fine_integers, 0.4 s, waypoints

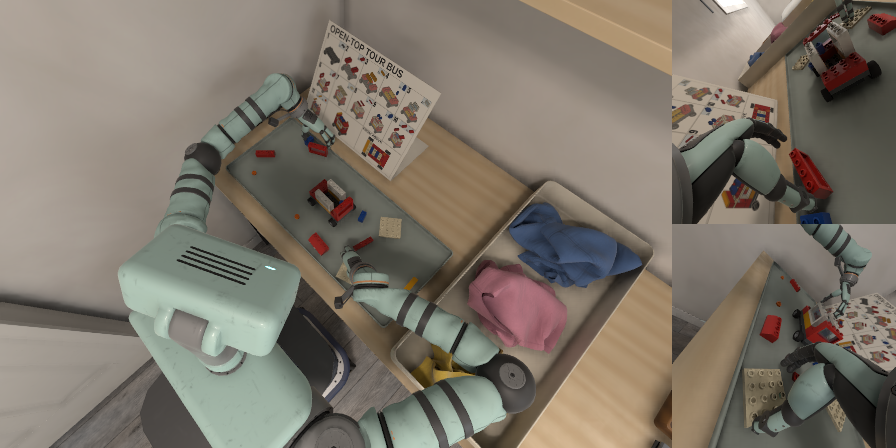R 387 15 37, 0 0 -100, 43 90 0, 71, tips 13 -3 104, 20 81 105, 6 81 105. L 602 383 68, 0 0 -100, -44 90 0, 73, tips 13 4 104, 20 -82 105, 5 -83 105. Base. Camera 227 -146 897, 24 31 -92, 72 -69 -4
38690,1462,3697,6991,30618,-11,7061,1284,-254,10420,1995,8062,10527,584,8073,10499,60240,38295,6805,-7065,30592,-13,7343,1270,377,10439,2023,-8191,10492,503,-8260,10479,0,0,0

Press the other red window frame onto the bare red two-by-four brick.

38774,1468,3783,7033,30606,-21,7067,1304,-250,10421,1990,8005,10533,579,8020,10506,60240,38295,5605,-7096,30584,5,7307,1276,383,10438,2029,-8195,10489,498,-8276,10479,23,39,-3
